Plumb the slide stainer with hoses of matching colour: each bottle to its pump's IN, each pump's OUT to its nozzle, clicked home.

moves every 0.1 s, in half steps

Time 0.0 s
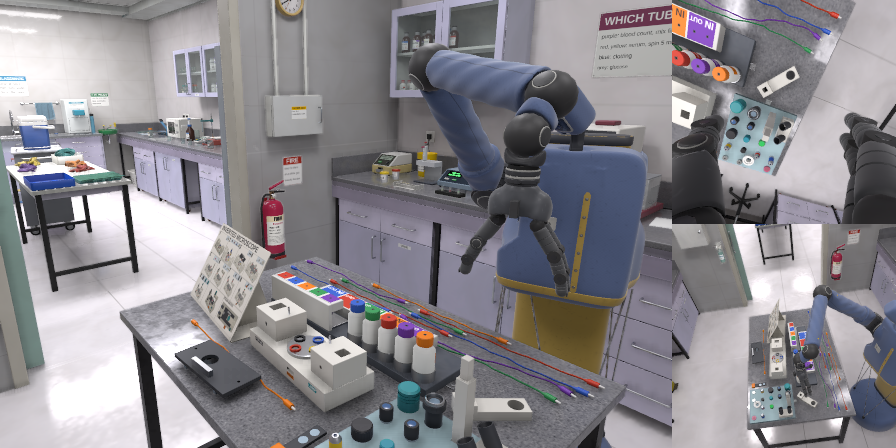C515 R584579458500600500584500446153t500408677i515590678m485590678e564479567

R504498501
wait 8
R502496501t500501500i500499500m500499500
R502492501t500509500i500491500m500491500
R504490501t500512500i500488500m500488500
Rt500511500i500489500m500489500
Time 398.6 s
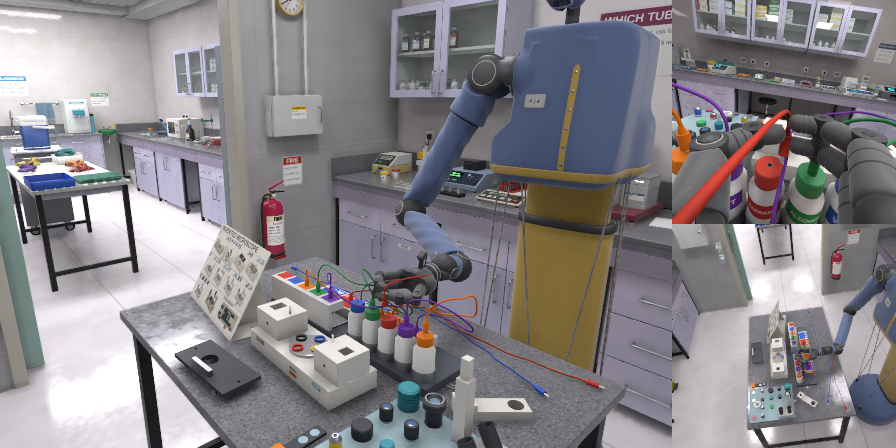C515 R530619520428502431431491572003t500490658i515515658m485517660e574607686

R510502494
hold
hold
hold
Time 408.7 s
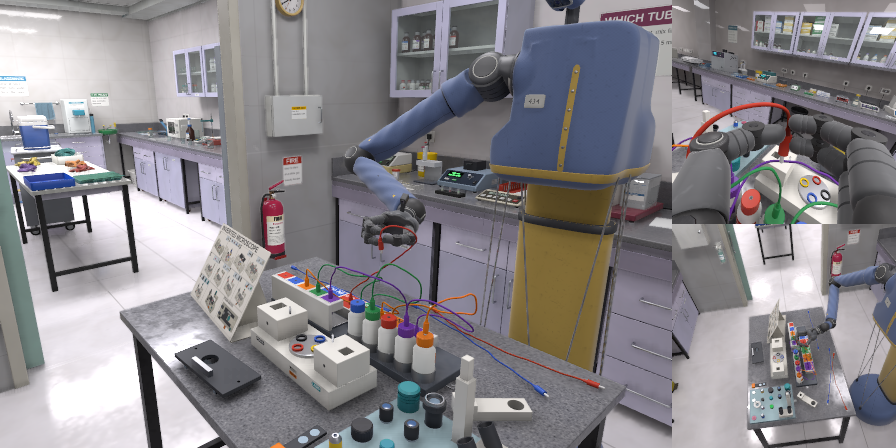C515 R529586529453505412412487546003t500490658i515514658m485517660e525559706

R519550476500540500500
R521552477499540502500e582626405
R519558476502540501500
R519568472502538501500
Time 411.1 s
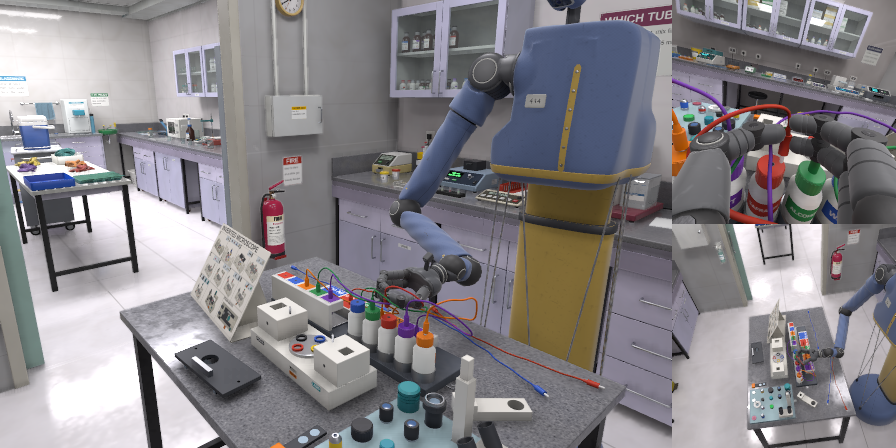C515 R531620519422505437437485576004t500490659i515515659m485517661e567605675

R513506488500498500500
R511506488
R505506489
R502506492t500504498m500495498
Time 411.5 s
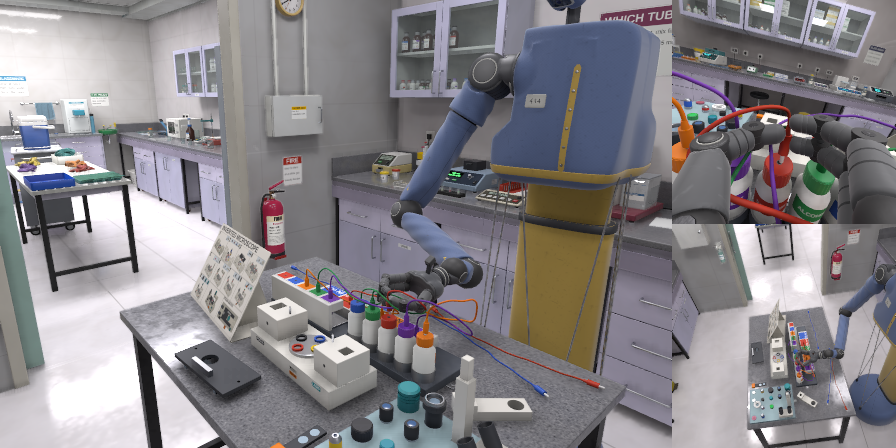C515 R533622516423505436437485576004t500490659i515515659m485517661e568605674

R500504496t500505497i500499500
R499502497i500498499m500494497
R501500498t500506496m500493497
R501500498t500507496i500497499
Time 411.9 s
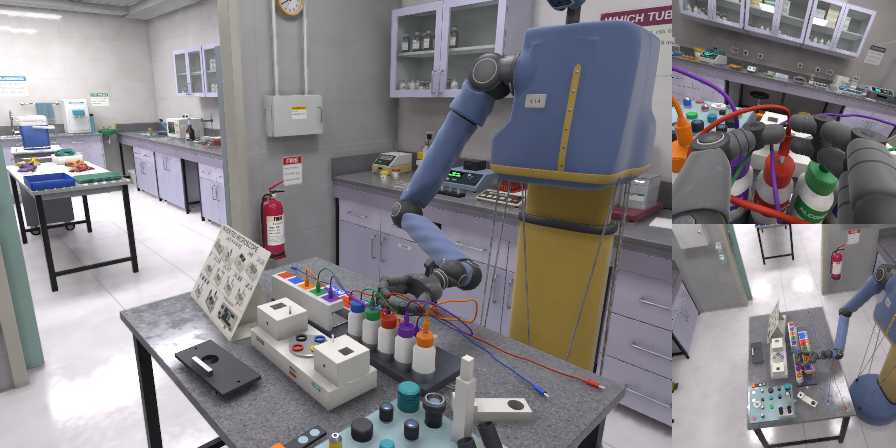C515 R532623516423505436436484576003t500491659i515515658m485517661e568605673

R499502497
hold
R501500498t500505497i500499500m500494498
R501500498t500503498i500501500m500495498
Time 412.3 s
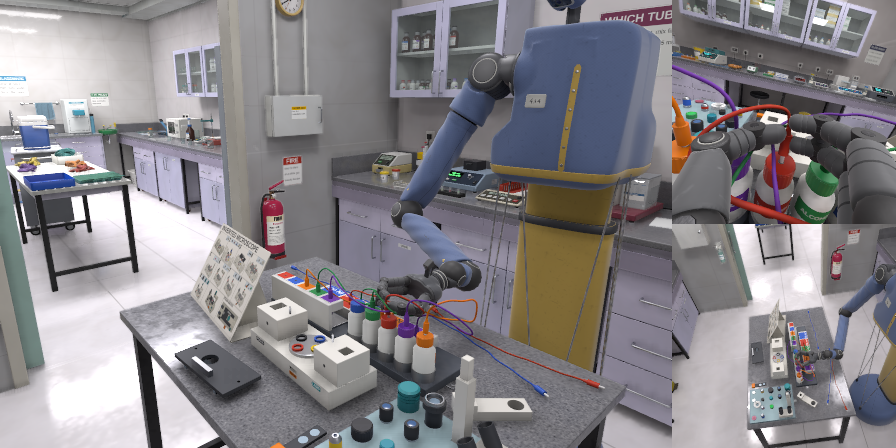C515 R531623515423505436436485576003t500491659i515515659m485517660e569605673

Rt500504497i500499500
Rm500494498
Rt500505496i500498499
Rt500506496i500497499m500493497
R503500499t500507495i500496498m500492497
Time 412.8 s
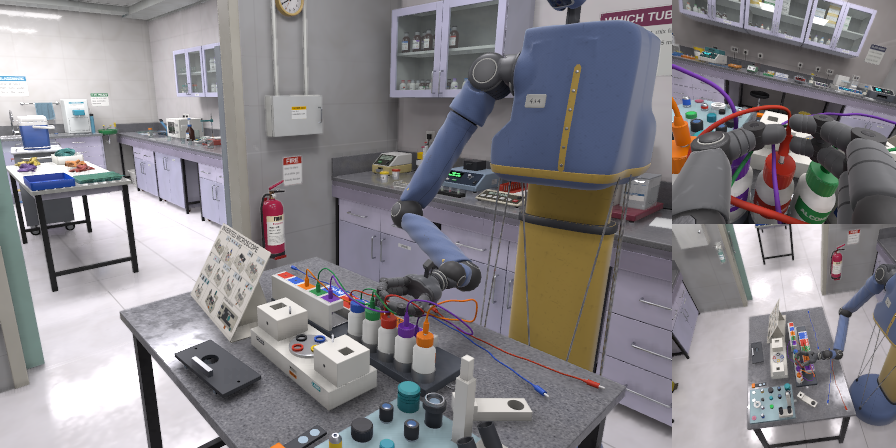C515 R531624515423505436436485576003t500491659i515515659m485517660e568605673

R501502498
R501502498
R501502498
hold
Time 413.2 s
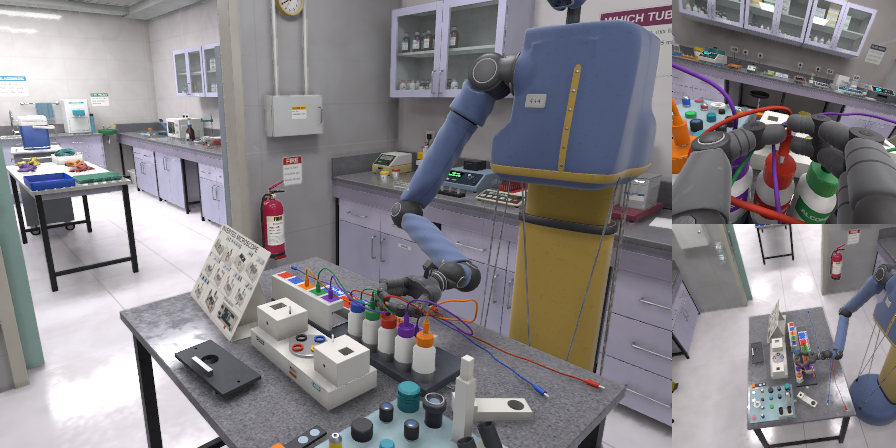C515 R531624515423505436436485576001t500491659i515512658m485517660e569605673

hold
R505502503t500508494i500499499m500490496
R509504505t500512492i500496498m500487495
R512506506t500513491i500495498m500487494
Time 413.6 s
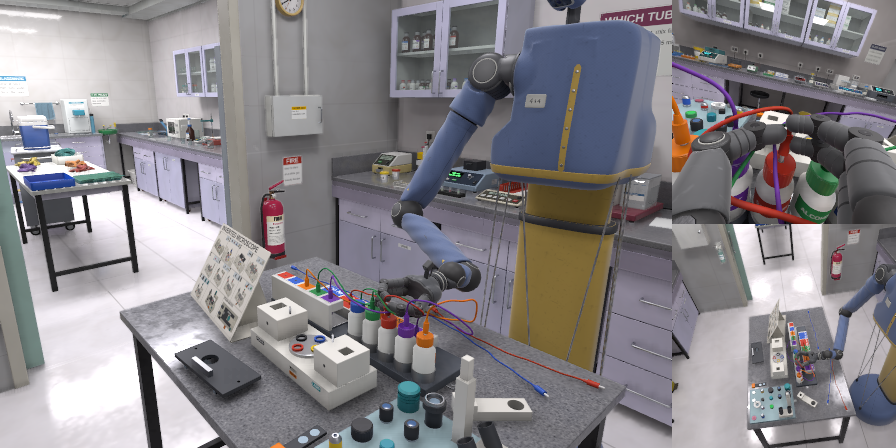C515 R531624515423505436436485576000t500492659i515511657m485517660e569606673

R515508505m500486494
R513510505t500512491i500497499m500485493e502502501
R512510504i500497499e500502500
R509508505e502502501
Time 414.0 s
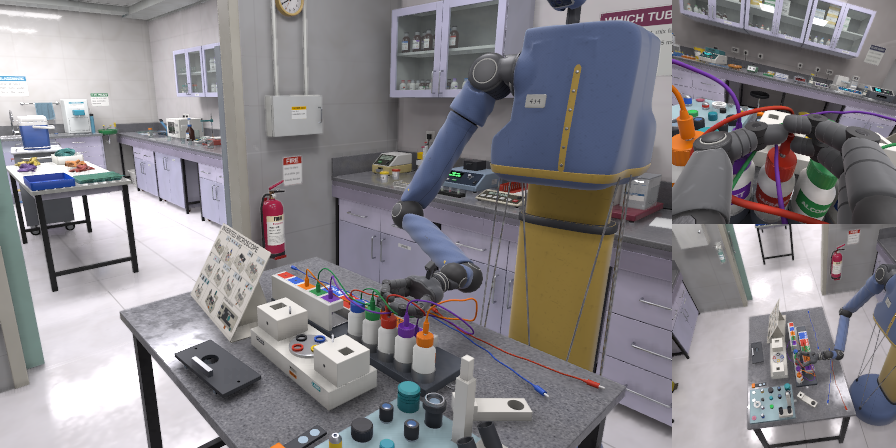C515 R533625516423504436437484576000t500493659i515508656m485518661e569606673

hold
hold
R508512502
R508520502
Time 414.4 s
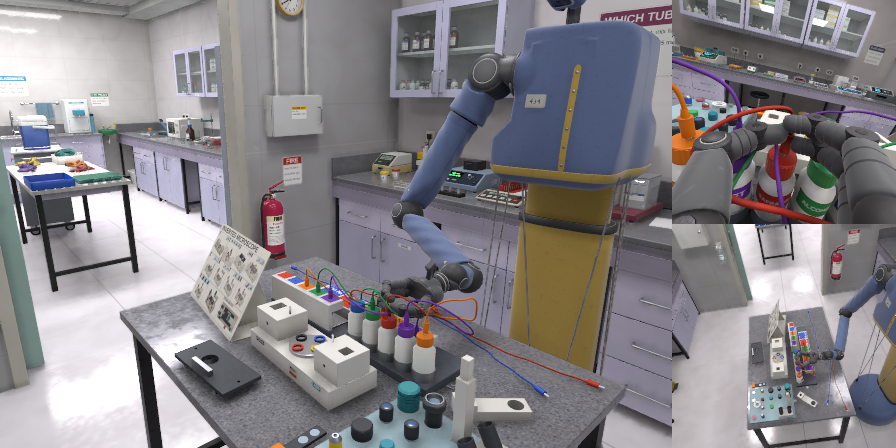C515 R533625516423504436437485576000t500493659i515508656m485518661e569606673

R507526504
R507530504
hold
R505522503t500511492i500499500m500485493
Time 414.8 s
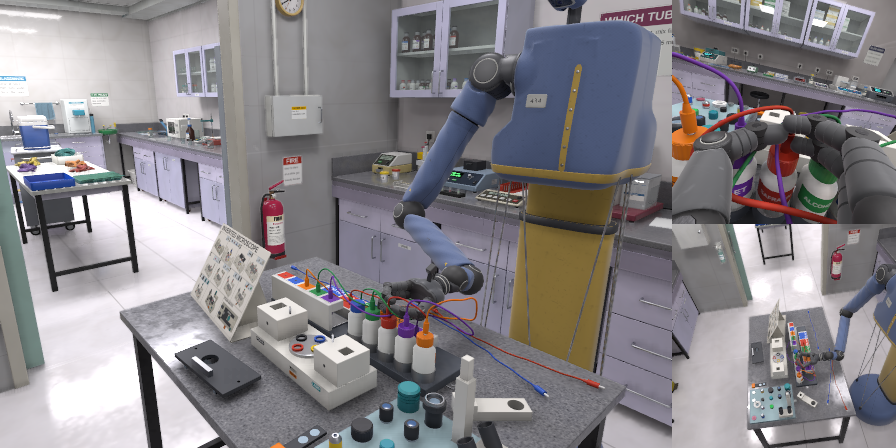C515 R533627516423504436437484576000t500493659i515508655m485519662e570606673

Rt500509494i500501502m500487495
R504520505t500506496i500503503m500489496
R504510505t500504497i500504503m500491496
R504500502t500503497i500505503m500491496
R502498501i500504503
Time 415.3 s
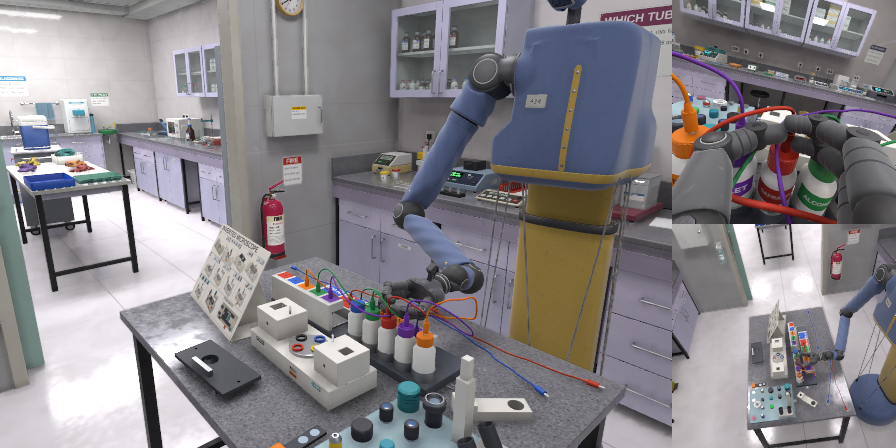C515 R534626516423505436437484576000t500493659i515509656m485519663e570607673

Rt500504497m500490496
Rt500505497i500503503
Ri500503502
Rt500505496m500489495
Rt500501497i500504503m500492496
R503498499t500494499i500507504m500496497
Rt500489500i500509504m500498497
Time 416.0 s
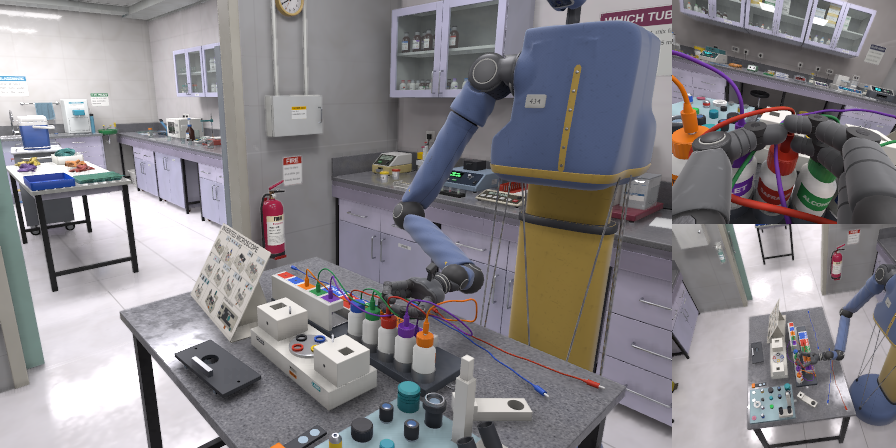C515 R534626517423505436437484576000t500491658i515509656m485519663e570607674

Rt500489501i500510504
R503496499t500490500i500511505
Rt500492500i500512506m500497497
R506494501t500493500i500513506
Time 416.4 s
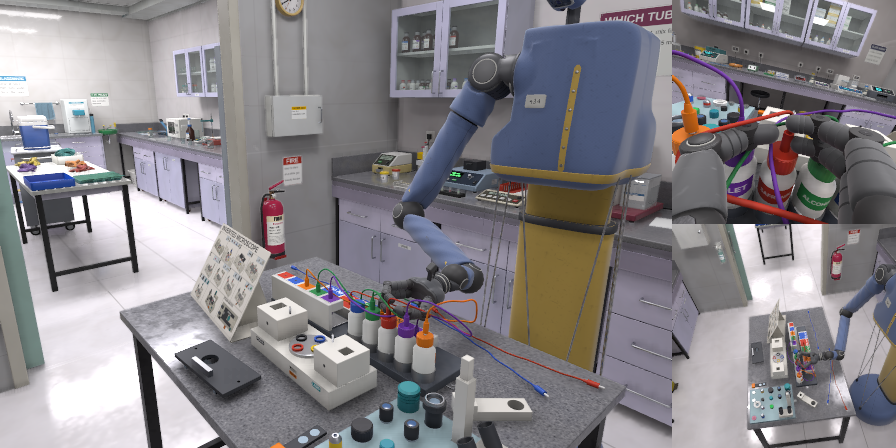C515 R534626517423505436436484575011t500482658i515511656m485519661e570606674

R510492503i500513507m500497498e498498499
R516492508i500514507m500497498e501500503
R521490515t500492501i500519507m500501498e504502509
R521488529t500487501i500524506m500506499e502498523
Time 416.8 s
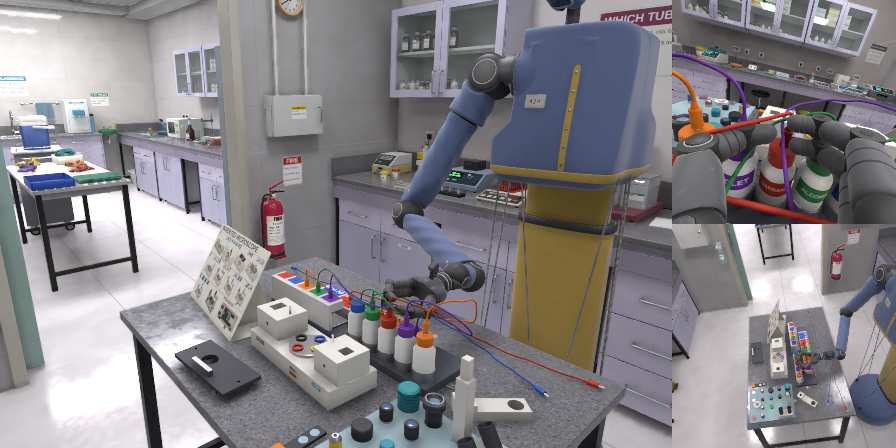C515 R536626519423505436436484575013t500480658i515513658m485517659e570606676

R518482543498498499500t500486501i500526506m500507501
R524478568502496496500t500490500i500504499
R527470588505496491500i500493497e480476588
R531462599508496488500t500497500i500490497e474466595
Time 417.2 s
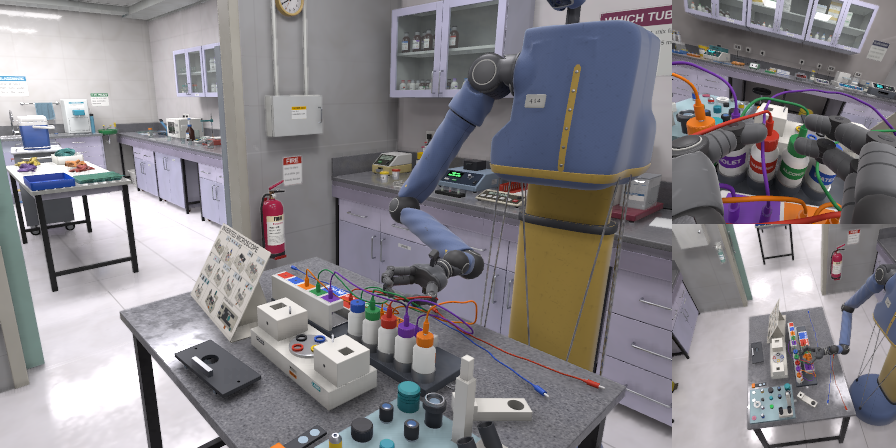C515 R539622532425509435434486574037t500468658i515531662m485524660e568603689

R532458600510496485500t500499500e473460596
R534456600513494484500t500501500i500497499e471452597
R531460597514492482500t500504500e467444600
R524470584513488484500t500506501e472436607
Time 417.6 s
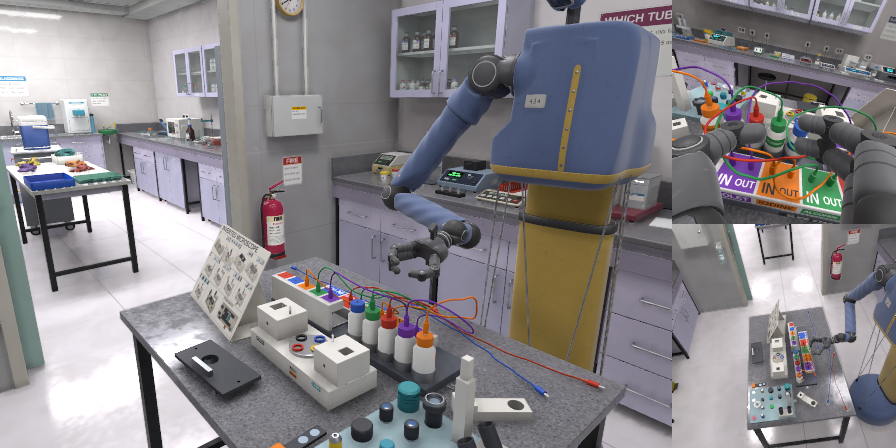C515 R546614554430525433429488570034t500468658i515525660m485524660e562594710

R519478568514482487500t500505500e474426612
R518484561514478487500e454406607
R519490555514476487500t500502500
R518498548516474486500t500501500
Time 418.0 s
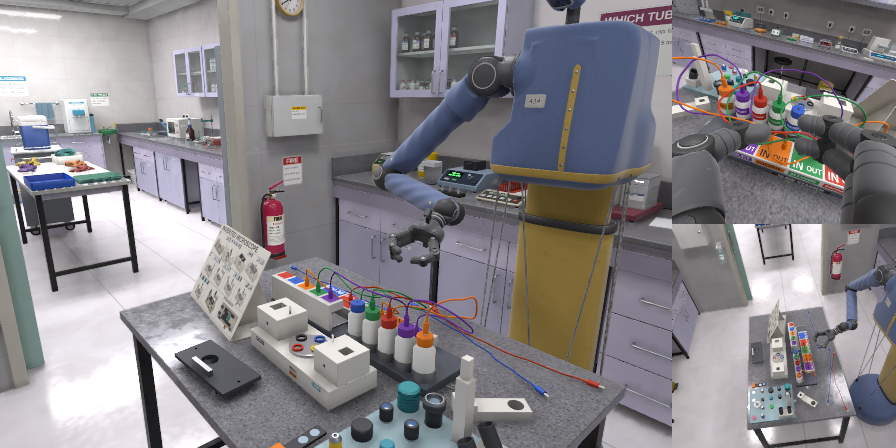C515 R550612567443538427419489557029t500473659i515525660m485524660e554576730

R517504542516472486500
R518512539519470485500
R519520537521468486500
R518528531522468487500
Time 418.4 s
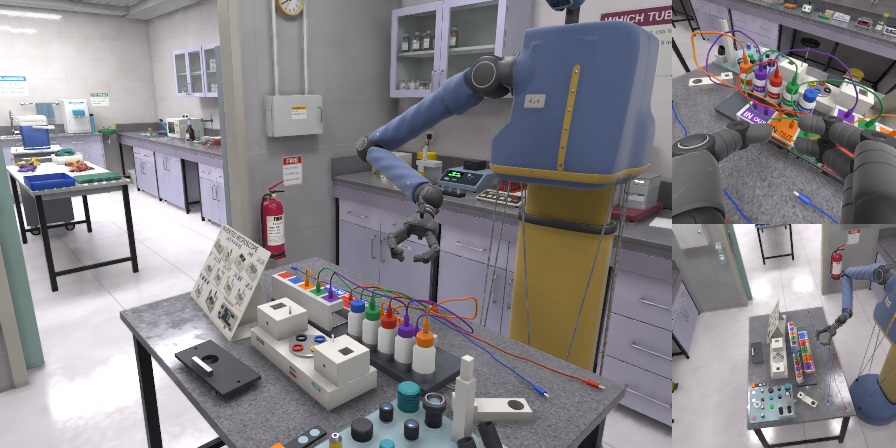C515 R554615575463553424408491538028t500474659i515525660m485524660e537548740

R519536525524466488500
R518542518526464489500
R517548515528464489500
R517556511531462491500
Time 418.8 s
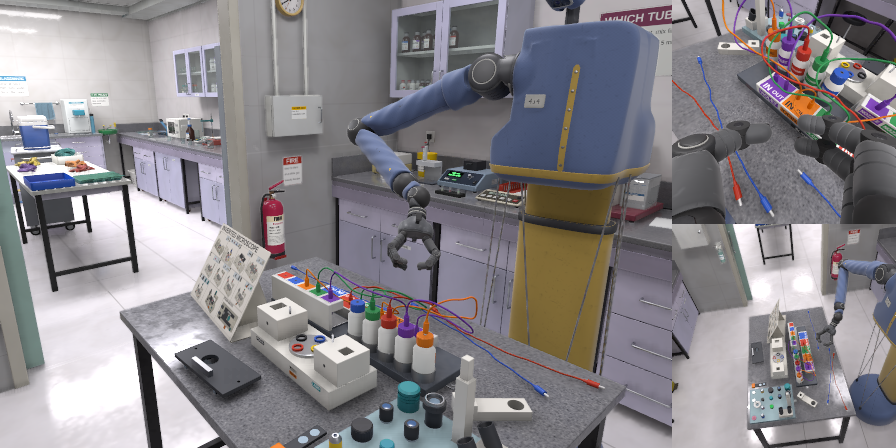C515 R558625579485568428401493514028t500474659i515525660m485524660e529533740

R519562507532458494500
R521564504533456497500
R524564501535456498500e470528426
R525562499535458502500e469536410
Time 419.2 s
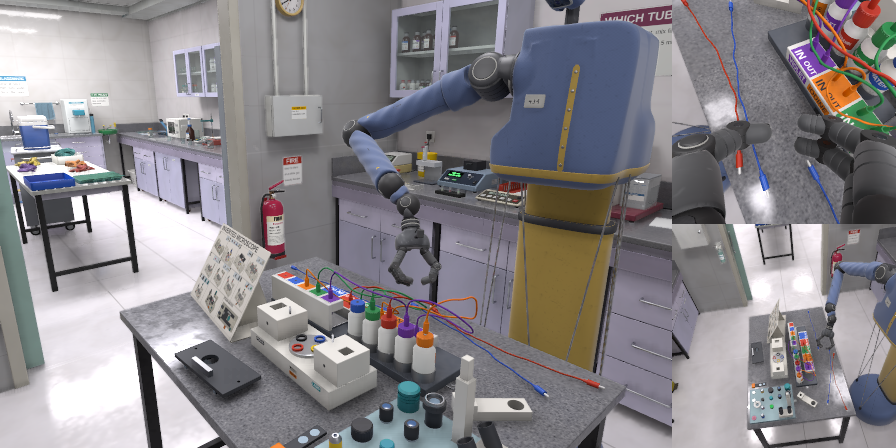C515 R562640581506583445402495482028t500474659i515525660m485524660e523536729

R527558500536456505500e472544401
R532552503536456509500
R536542505537456512500
R541532512537458516500
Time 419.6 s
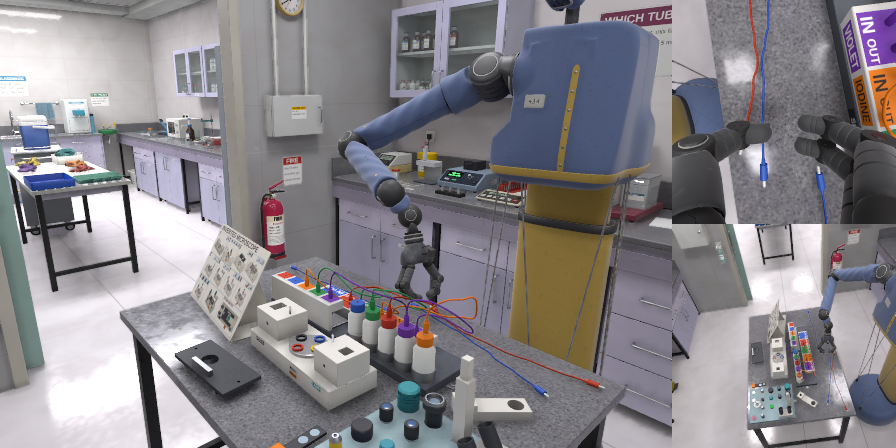C515 R569652583514594470412498452028t500474659i515525660m485524660e519547708

R544518520535458520500
R545506530534462522500
R545496534529472522500e490522383
R536496532522492518500e487504406
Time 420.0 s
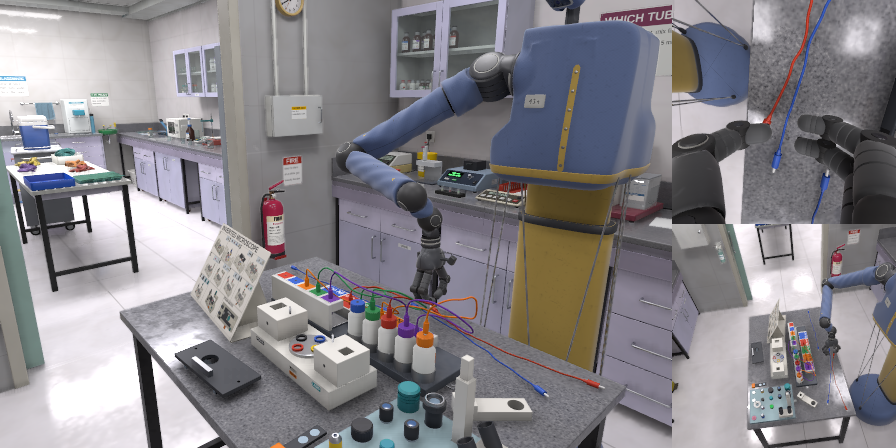C515 R577655589505600494428499430028t500474659i515525660m485524660e517554685

R525502526515508510500e485488436
R515508514509510505500e487484464
R508510506504508502500e493488483
hold
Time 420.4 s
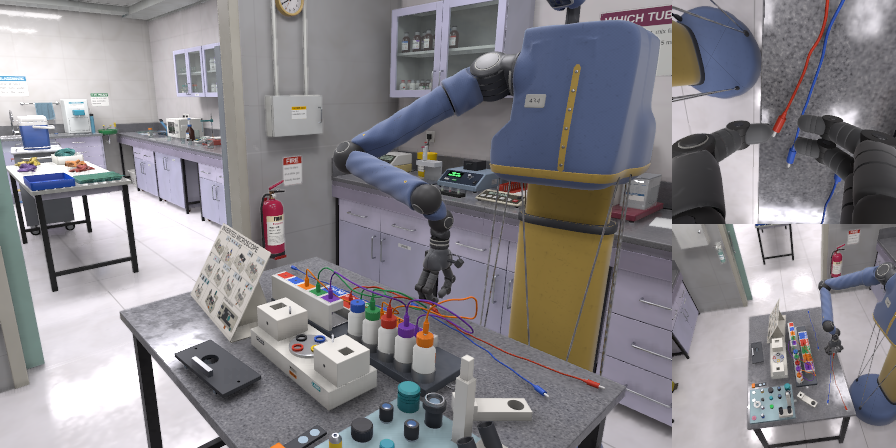C515 R580656593500600500424500435028t500474659i515525660m485524660e515552675

hold
hold
hold
R505506498e496496498
